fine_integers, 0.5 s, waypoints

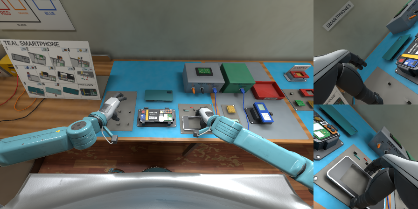R 385 -213 19, 2 0 -100, 100 -4 2, 73, tips 15 2 125, 21 90 126, 4 90 125. L 425 171 89, 41 -8 -91, -87 25 -42, 88, tips 15 5 125, 21 -98 126, 4 -98 125. Base. Head 0 58. Camera 138 0 586, 53 0 -85, 0 -100 0
38486,-21298,1934,22597,21668,213,7334,1547,212,12467,2097,9047,12572,417,9046,12536,42525,17103,8913,-17052,22404,-4640,8793,1519,472,12470,2135,-9809,12571,416,-9833,12518,0,0,0,13,10126

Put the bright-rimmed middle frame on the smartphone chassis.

38490,-21308,1953,22598,21668,215,5622,1543,1462,12455,2097,8247,12572,417,8420,12521,42524,17105,8910,-17052,22405,-4639,8745,1528,463,12474,2128,-9842,12567,422,-9809,12543,-25,0,1,20,10100
